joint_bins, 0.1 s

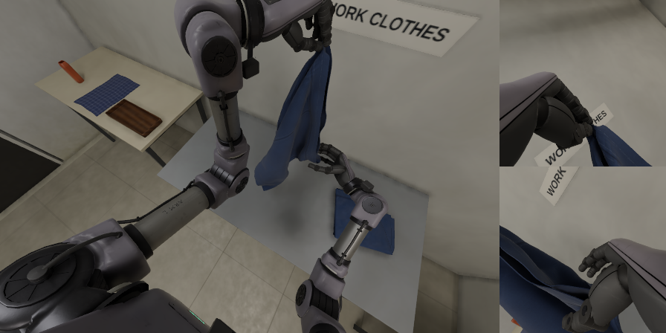R joints 22 -5 98 62 -68 32, 591 -11 425, -10 99 -14, 99 10 0, 70, tips 15 4 125, 24 89 126, 5 89 125, -15 89 122, -36 86 110. L joints 57 -7 120 31 -93 -5, 590 100 761, 60 -47 -65, -51 40 -76, 0, tips 14 -38 123, 21 -50 126, 5 -49 125, -11 -47 122, -28 -49 109. Torso joints 642. Base. Head 31 63. Camera 214 33 935, 39 23 -89, 52 -85 0

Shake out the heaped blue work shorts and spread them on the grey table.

128 128 128 128 128 128 185 128 128 128 128 128 128 128 128 128 128 128 128 128 128 128 128 128 128 128 128 128 0 128 128 128 128 128 128 128 128 128 128 128 128 128 128 128 128 128 128 128 128 128
